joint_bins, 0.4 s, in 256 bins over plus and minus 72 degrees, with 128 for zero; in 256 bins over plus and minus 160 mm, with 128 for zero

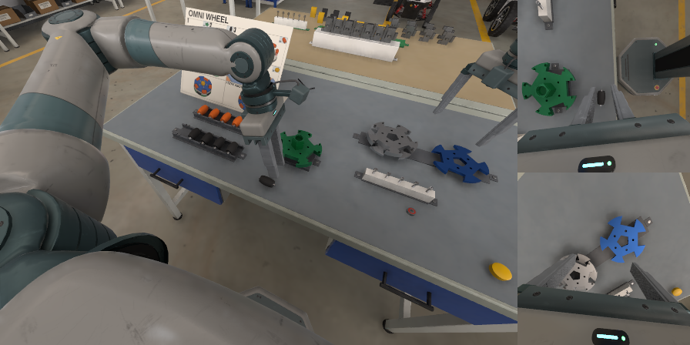R joints 101 25 -101 56 -79 90 -106, 777 -252 136, 0 0 -100, -70 -72 0, 128. L joints 93 50 -88 132 99 -76 -2, 440 145 104, -4 -28 -96, -99 -9 7, 35. Torso joints 605. Base. Camera 122 34 522, 54 27 -80, 45 -89 0

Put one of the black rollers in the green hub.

128 128 128 128 128 128 128 255 138 123 117 127 128 125 123 69 131 128 128 128
